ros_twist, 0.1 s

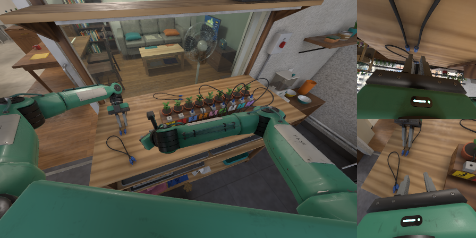R 428 194 126, 45 60 -66, 79 -61 -1, 39. L 533 386 46, -64 -31 -70, 43 -90 0, 21. Base. Head 6 49. Camera 134 11 604, 65 7 -76, 11 -99 0

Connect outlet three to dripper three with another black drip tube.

right_twist: {linear: {x: 0.000, y: 0.000, z: 0.000}, angular: {x: 0.00, y: 0.00, z: 0.00}}
right_gripper: {position: 0.039}
left_twist: {linear: {x: -0.021, y: -0.013, z: -0.042}, angular: {x: 0.03, y: -0.02, z: -0.04}}
left_gripper: {position: 0.021}
cmd_vel: {linear: {x: 0.000, y: 0.000}, angular: {z: 0.00}}
head: {pan: 0.00, tilt: 0.00}
